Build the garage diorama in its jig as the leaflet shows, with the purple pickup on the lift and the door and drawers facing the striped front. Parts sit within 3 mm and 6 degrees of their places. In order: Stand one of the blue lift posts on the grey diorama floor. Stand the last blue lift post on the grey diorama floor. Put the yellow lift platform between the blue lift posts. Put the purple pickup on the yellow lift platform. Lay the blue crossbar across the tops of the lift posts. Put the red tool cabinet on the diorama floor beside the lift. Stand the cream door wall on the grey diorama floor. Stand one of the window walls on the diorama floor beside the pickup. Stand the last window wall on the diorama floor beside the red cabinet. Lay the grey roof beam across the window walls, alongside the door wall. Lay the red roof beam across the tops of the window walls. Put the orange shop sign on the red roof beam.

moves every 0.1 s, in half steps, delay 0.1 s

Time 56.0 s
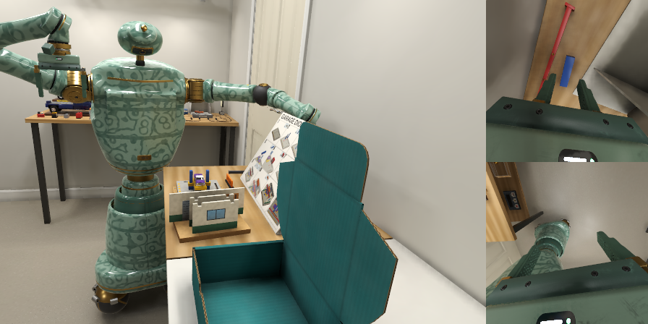C517 R353533503500600501409500459110e285500507 L560596531500600500410500457042e521528590

L502538499
L500530500
L498520501
L498508501
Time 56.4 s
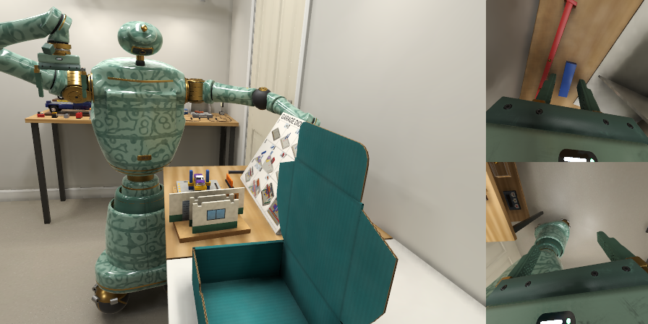C517 R353533503500600501409500459110e285500507 L561603531500600500410500457042e521531588

hold
hold
L501500502500500500471
hold
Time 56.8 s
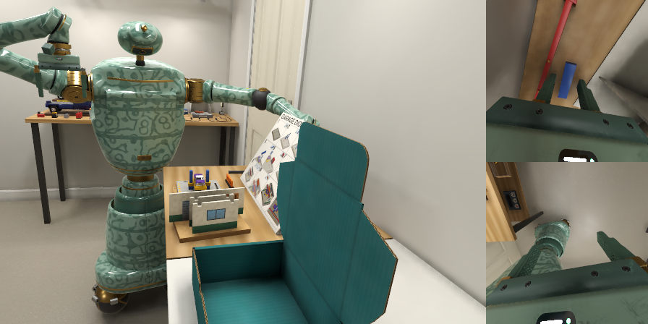C517 R353533503500600501409500459110e285500507 L561603531500600500410500457021e521532589

hold
hold
hold
L498498501500500500495
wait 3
L500476500500498500500
